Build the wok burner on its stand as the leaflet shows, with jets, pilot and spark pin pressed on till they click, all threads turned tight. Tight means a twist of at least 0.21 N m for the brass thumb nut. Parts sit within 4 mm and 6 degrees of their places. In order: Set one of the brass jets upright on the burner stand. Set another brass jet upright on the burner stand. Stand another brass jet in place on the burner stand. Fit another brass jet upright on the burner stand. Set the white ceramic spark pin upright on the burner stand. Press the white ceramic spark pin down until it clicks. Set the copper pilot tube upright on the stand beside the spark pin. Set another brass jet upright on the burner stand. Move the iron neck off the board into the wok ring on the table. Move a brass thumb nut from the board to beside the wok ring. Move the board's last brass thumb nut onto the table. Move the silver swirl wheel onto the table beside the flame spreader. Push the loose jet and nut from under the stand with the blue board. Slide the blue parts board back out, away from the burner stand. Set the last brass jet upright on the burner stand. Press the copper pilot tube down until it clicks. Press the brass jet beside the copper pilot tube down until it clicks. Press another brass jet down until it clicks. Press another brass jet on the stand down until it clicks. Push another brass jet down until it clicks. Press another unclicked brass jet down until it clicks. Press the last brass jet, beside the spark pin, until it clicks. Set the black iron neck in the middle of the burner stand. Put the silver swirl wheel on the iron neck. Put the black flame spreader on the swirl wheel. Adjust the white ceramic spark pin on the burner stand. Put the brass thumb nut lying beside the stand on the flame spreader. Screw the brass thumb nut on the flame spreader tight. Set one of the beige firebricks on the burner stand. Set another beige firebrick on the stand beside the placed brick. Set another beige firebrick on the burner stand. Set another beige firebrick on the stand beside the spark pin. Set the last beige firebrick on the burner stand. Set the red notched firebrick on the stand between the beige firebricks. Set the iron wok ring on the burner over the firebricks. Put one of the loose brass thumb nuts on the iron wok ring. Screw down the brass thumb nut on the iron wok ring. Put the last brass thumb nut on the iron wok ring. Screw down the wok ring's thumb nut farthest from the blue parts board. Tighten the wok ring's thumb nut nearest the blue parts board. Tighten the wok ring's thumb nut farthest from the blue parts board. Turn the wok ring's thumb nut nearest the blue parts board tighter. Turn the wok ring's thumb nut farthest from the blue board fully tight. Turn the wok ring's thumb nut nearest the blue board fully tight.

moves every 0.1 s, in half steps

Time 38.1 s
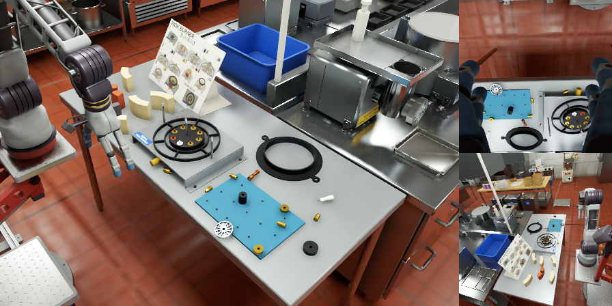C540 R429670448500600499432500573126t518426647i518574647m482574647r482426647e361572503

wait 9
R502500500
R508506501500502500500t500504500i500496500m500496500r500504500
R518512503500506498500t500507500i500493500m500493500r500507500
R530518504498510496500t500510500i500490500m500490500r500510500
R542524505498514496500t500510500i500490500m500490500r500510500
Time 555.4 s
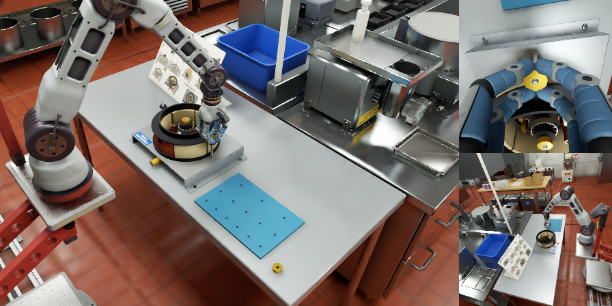C540 R492715526500600500420500440000t519492646i518508646m482508646r482492646e433585498

Rm500499500r500501500
Rt499500500i500501500
Rm500499500r500501500
Rt500498500i500502500m500501500r500498500
Rt500495500i500506500m500505500r500494500
Rt500493501i500508501m500508501r500492501
Rt500493501i500508501m500508501r500492501
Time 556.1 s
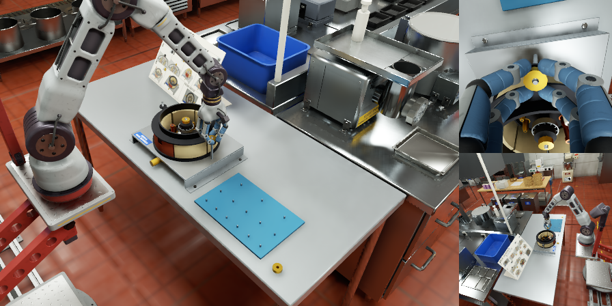C540 R492715526500600500420500440010t519487646i518512646m482512646r482488646e433585498

Rt500496500i500506501m500505500r500494500
Ri500502500r500497500
Rr500499500
hold
hold
R500500500500494500500
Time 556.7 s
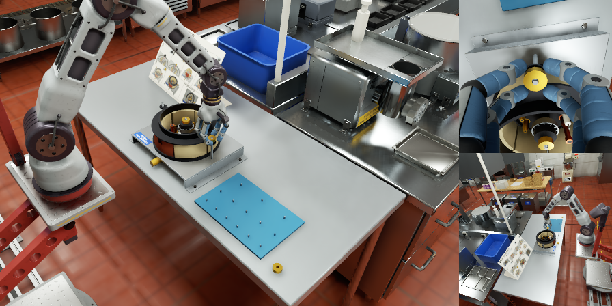C540 R492715526500600500420500440018t519483646i518517646m482517646r482482647e433585498

R500500500500454500500
R500500500500412500500
R500500500500390500500
R500500500500386500500
R500500500500386500500
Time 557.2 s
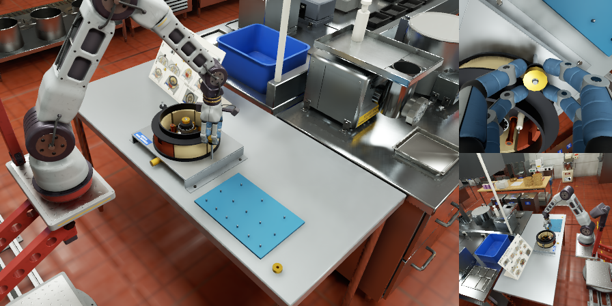C540 R492715526500600500482500402018t519483646i518517646m482517646r482482647e433585498

R500500500500386500500
R500500500502384500500
R500500500502384500500
R500500500500386500500
R500500500500386500500
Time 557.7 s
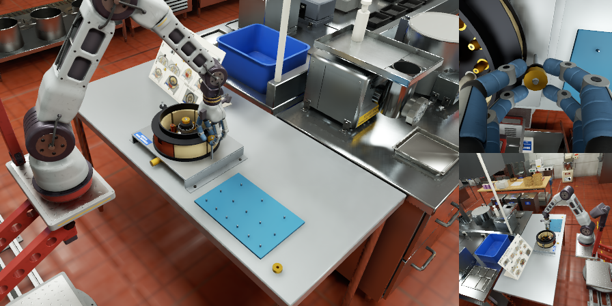C540 R492715526500600500583500445018t519483646i518517646m482517646r482482647e433585498

R500500500502386500500
R500500500502386500500
R500500500500386500500
R500500500500386500500
R500500500500384500500
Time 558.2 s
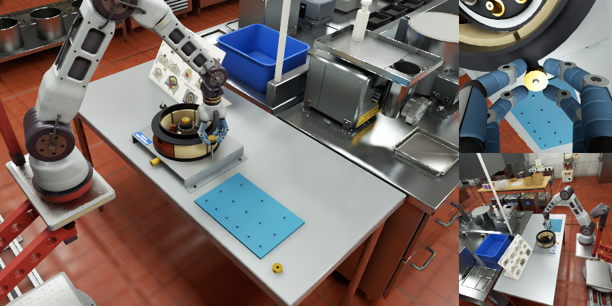C540 R492715526500600500589500545018t519483646i518517646m482517646r482482647e433585498

R500500500500384500500
R500500500502386500500
R500500500502386500500
R500500500500386500500
R500500500500386500500
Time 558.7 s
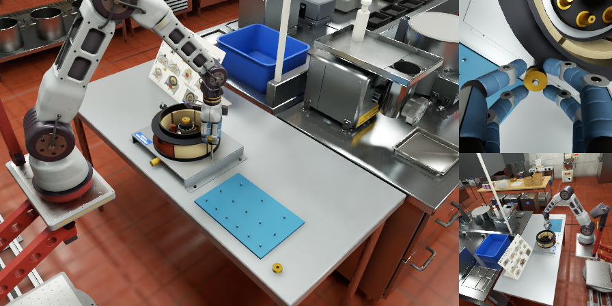C540 R492715526500600500505500600018t519483646i518517646m482517646r482482647e433585498

R500500500500386500500
R500500500502386500500
R500500500502384500500
R500500500500384498500
R500500500500386498500
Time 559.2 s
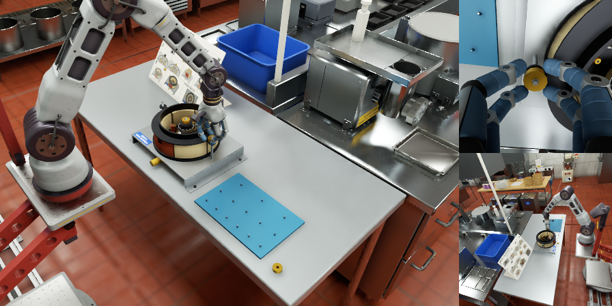C540 R492715526500600500415500553018t519483646i518517646m482517646r482482647e433585498

R500500500500394500500
R500500500500432500500
R500500500500474500500
hold
hold
Rt500501500i500499500m500499500r500502500
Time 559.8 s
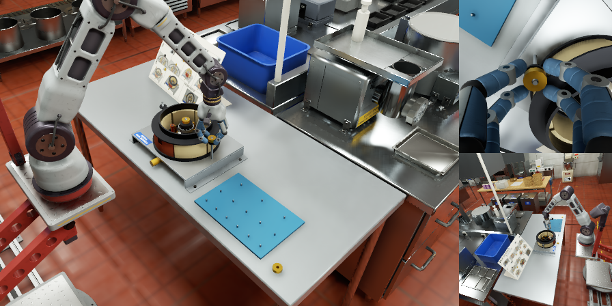C540 R492715526500600500401500515018t519483646i518517646m482517646r482482647e433585498

Rt500504500i500496500m500495500r500505500
Rr500505500
Rt500504500i500496500m500495500r500505500
Rt499500500i500499500m500499500r500501500
Rt500504499i500494498m500494498r500507498
Rt500508497i500489496m500489496r500513495
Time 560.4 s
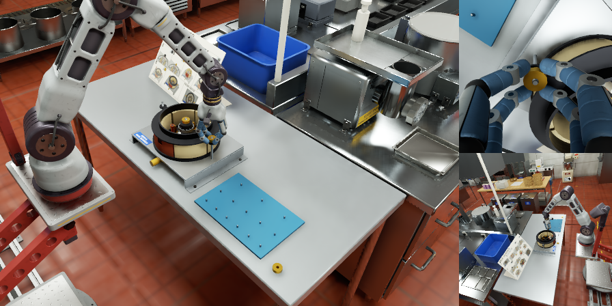C540 R492715526500600500401500515009t518487646i518512646m482512646r482487647e433585498

Rt500511495i500484493m500484493r500517492
Rt500508497i500489495m500488495r500513494
Rt500505499i500493498m500492497r500508497
Rt500504499i500494498
Rr500508497
R500500500500508500500
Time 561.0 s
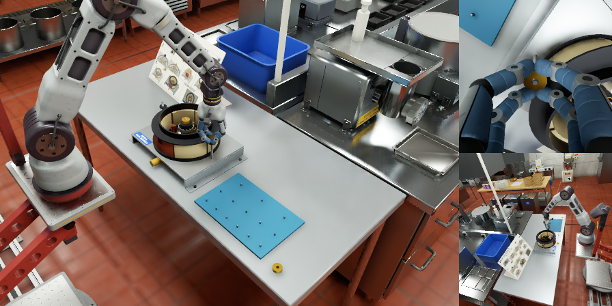C540 R492715526500600500401500515000t519492645i518507645m482507645r482493645e433585498

R500500500500548500500t500503499i500495499m500494498r500506498
R500500500500590500500t500502499i500497499m500495498r500505498
R500500500500610500500m500496499r500504499
R500500500500614500500t499501500i500498499m500497499r500503499
R500500498500614500500i500499500
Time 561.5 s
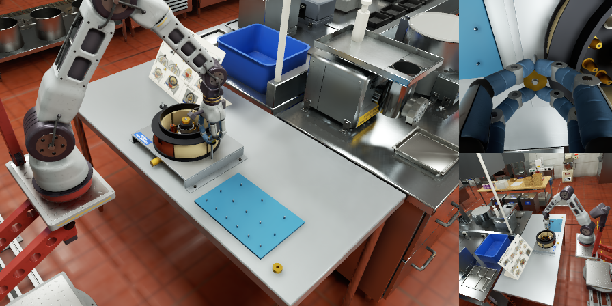C540 R492715526500600500447500585000t519492646i518507645m482508646r482492646e433585498

R500500498500614502500m500498499r500502499
R500500500500614502500t500501500i500499500
R500500500498614500500i500499500m500499500r500501500
R498500500498616500500i500499500
R498500500500616500500t499500500i500501500m500499500r500499500
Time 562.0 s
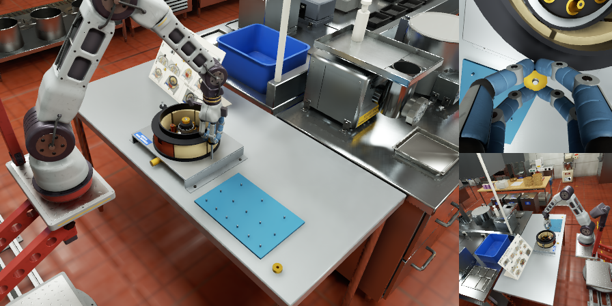C540 R492715526500600500548500588000t519492646i518508646m482509646r482492646e433585498

R500500500500614500500
R500500500500614500500t500499500m500499500
R500500500500616500500
R500500500500616500500
R500500500500614502500
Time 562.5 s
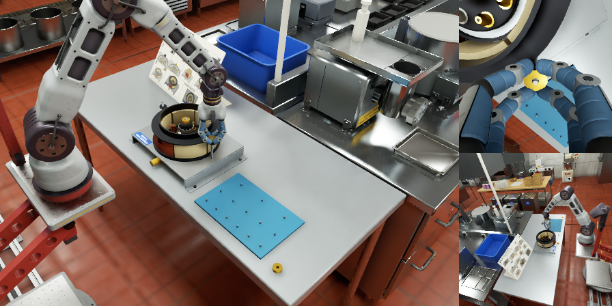C540 R492715526500600500600500502002t519491646i518508646m482509646r482492646e433585498

R498500500500614502500
R500500500498616500500
R500500500498616500500
R500500500500614500500m500500499
R500500500500614500500
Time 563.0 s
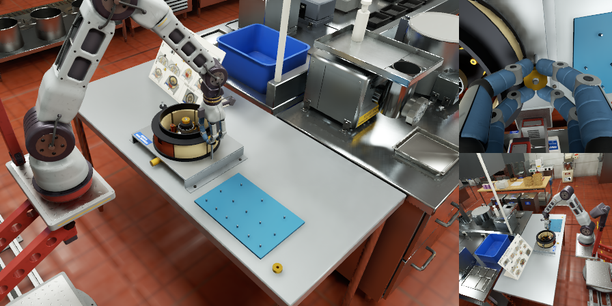C540 R492715526500600500551500414002t519491646i518509646m482509646r482491646e433585498

R500500500500614500500
R500500500498614500500t500501500i500499500m500498500r500501500
R500500500498616500500t500503499i500497499m500496499r500503499
R498500500500616500500i500496499r500504499
R498500500500614500500t500502499i500498499r500503499
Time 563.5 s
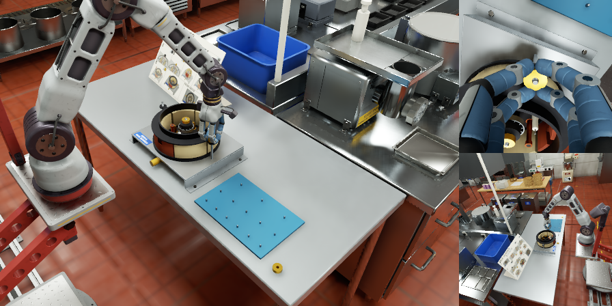C540 R492715526500600501450501413000t519491646i518507645m482508646r482492646e433585498

R500500500500606500500m500498499r500502499
R500500500498568500500t500501500i500499500
R500500500500526500500i500500501m500499500r500501500
Rt499500500r500501500
hold
R500500500m500500499r500501500
Rt500498500i500502500m500502500r500498500
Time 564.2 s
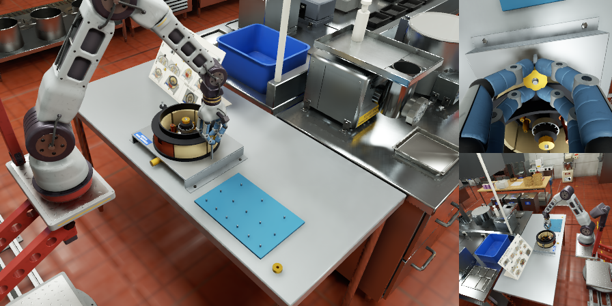C540 R492715526500600500420500440001t518491646i518508646m482509646r482491646e433585498

Rt500495500i500506500m500505500r500495500
Rt500493500i500509500m500508500r500492500
Rt500494500m500507500r500492500
Ri500507500r500494500
Ri500503500r500498500
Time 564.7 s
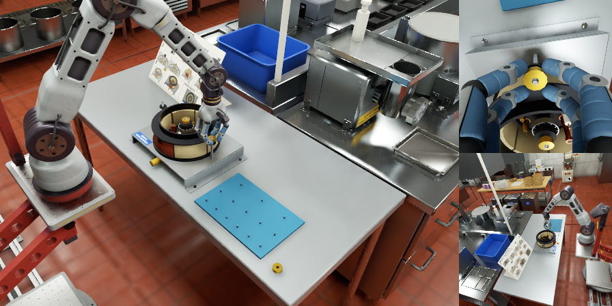C540 R492715526500600500420500440017t518483646i518516646m482517646r482483646e433585498

Ri500501500
R500500500500494500500
R500500500500458500500
R500500500500418500500
R500500500500398500500
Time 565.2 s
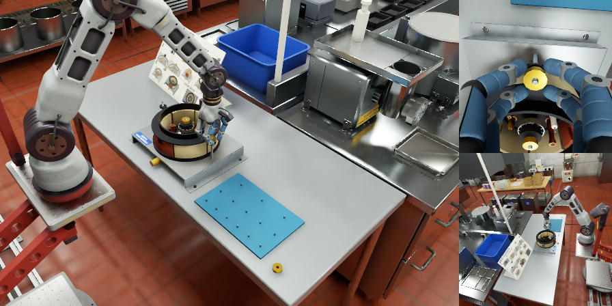C540 R492715526500600500434500425019t518483646i518518646m482517646r482483646e433585498

R500500500500394500500
R500500500500394500500
R500500500500396500500
R500500500502396500500
R500500500502394500500
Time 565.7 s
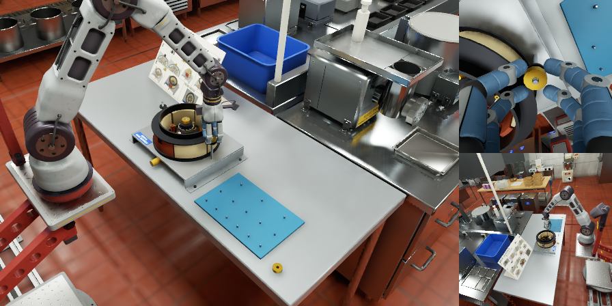C540 R492715526500600500534500406019t518483646i518518646m482517646r482483646e433585498

R500500500500394500500
R500500500500394500500
R500500500502394500500
R500500500502402500500
R500500500500438500500
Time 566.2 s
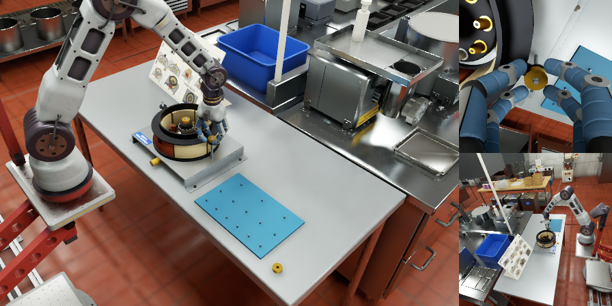C540 R492715526500600500594500466019t518483646i518518646m482517646r482483646e433585498

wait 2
R500500500500500500500
hold
Rt500501500m500499500r500501500
Rt500504500i500496500m500496500r500504500
hold
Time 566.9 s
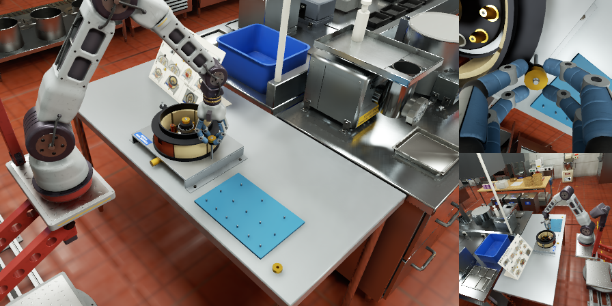C540 R492715526500600500599500483015t518485646i518516646m482515646r482485646e433585498

Rt500504500i500496500m500496500r500504500
Rt500504500i500496500m500496500r500504500
Rt500499500i500499500m500499500r500501500
Rt500503499i500494498m500494498r500506498
Rt500507497i500489496m500489496r500511496
Ri500490496m500491496r500509496
Rt500504499i500494498m500495498r500505498
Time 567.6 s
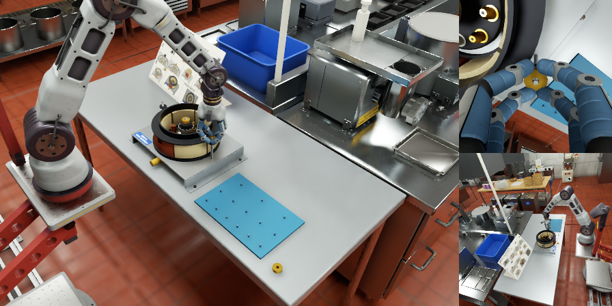C540 R492715526500600500599500483001t519492645i518509645m482508645r482493645e433585498

R500500500500506500500t500504499i500494498m500494498r500506498
R500500500500540500500t500505498i500492497m500492497r500507497
R500500500500578500500i500491497m500491497r500508497
R500500500500596500500t500505498
R500500500500598500500
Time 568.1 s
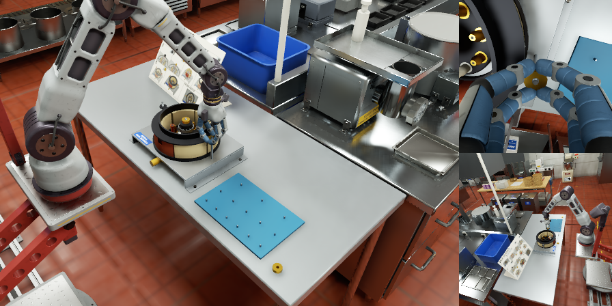C540 R492715526500600500580500440000t519493645i518507645m482507645r482493645e433585498

R500500500498598500500i500493497m500492497r500507497
R498500500498598500500t499504499i500494498m500494498r500506498
R498500500500598500500t499503499i500496498m500495498r500505498
R500500500500598500500t499502500i500497499m500496499r500504499
R500500500500598500500t500501499m500497499r500503499
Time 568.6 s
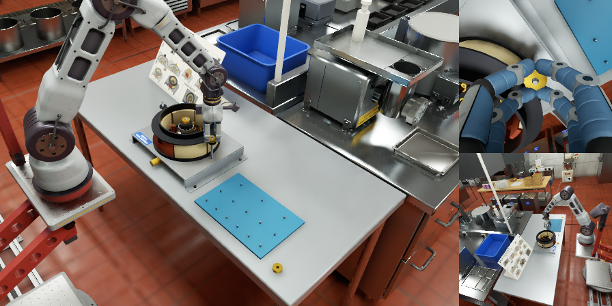C540 R492715526500600500503500400000t519492646i518508645m482507646r482493645e433585498

R500500500500598500500i500498499r500502499
R500500500500598500500t499500500i500499500m500498500r500501500
R500500500498592500500t499500500m500499499
R500500500498558500500r500501500
R500500500500522500500i500499500r500501500
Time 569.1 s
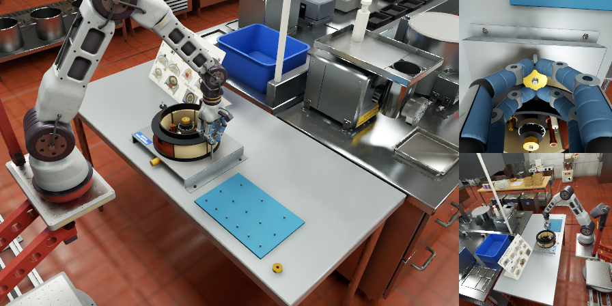C540 R492715526500600500431500427001t519491646i518508646m482508646r482492646e433585498

Ri500501500m500499500r500499500
Rt500501500r500500501
Rm500499500r500501500
Rt500501500i500499500m500500499r500501500
Rt500499500i500499500r500500499
Ri500501500m500501500r500499500
Rt500498500m500501500r500498500
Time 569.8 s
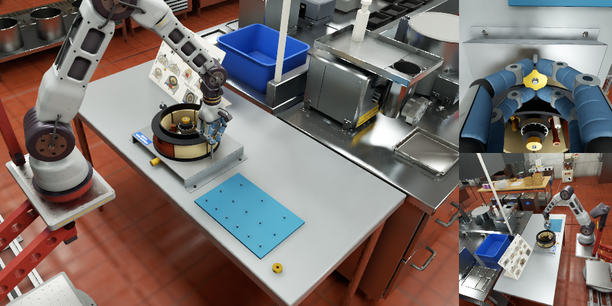C540 R492715526500600500430500428002t519491646i518508646m482509645r482492646e433585498

Rt500498500i500502500m500502500r500498500
Rt500496500i500504500m500504500r500496500
Rt499492500i500510500m500509500r500490500
Rt499489501i500515501m500512501r500485501
Rt500492501m500509501r500485501
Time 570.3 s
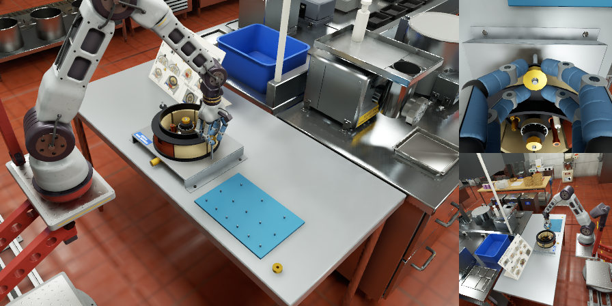C540 R492715526500600500430500428014t519485646i518514646m482514645r482486646e433585498

Rt500496500i500505501r500494501
Rr500500501
Rr500503500
Ri500499500
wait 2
R500498500
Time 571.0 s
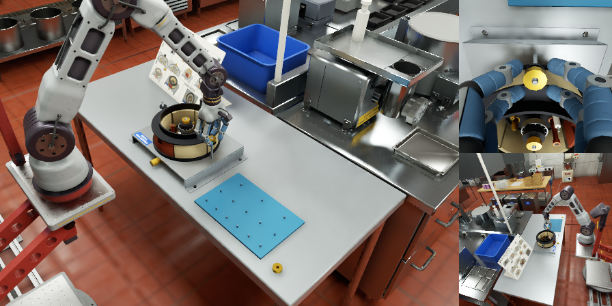C540 R492715526500600500430500428028t518479646i518522647m482521646r482478647e433585498

R500486500
R502470496500498500500
R514462471500486500500
R528466440500470500500
R540478413500456500500
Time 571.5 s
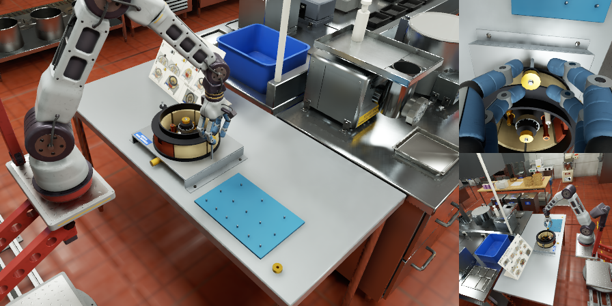C540 R495708520500600500438500421027t518479646i518522647m482521646r482478647e431582494

R547492396500448500500
R550500388500446500500
R552502388500444500500
R554504390500442500500
R559508392500442500500
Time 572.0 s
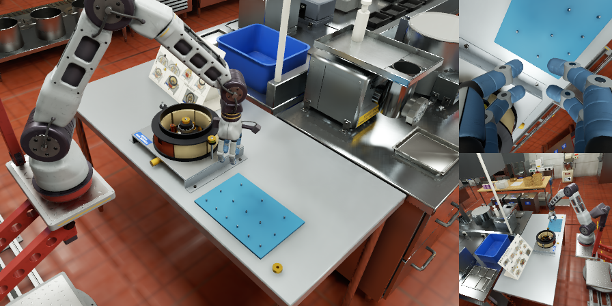C540 R509707491500600501484501401027t518479646i518522647m482521646r482478647e438585481

R557512392498444498500
R553518392498444498500
R548522390500444498500
R546528390500446500500
R542534391500446500500
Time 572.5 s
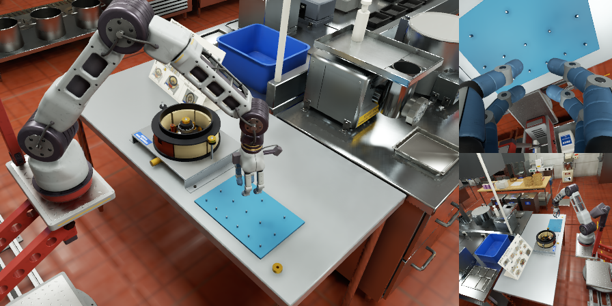C540 R523712462500600501534501406027t518479646i518522647m482521646r482478647e449593468

R541540393500448498500
R541544393500448498500
R543546395498448498500
R545548397498448498500
R545546399500448498500
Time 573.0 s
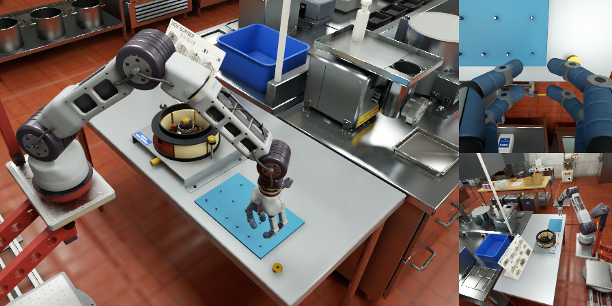C540 R535724433500600500574500433027t518479646i518522647m482521646r482478647e461607453

R542544407500452498500
R534540419500460500500
R523538450498474500500
R510534477498488498500
R502520494
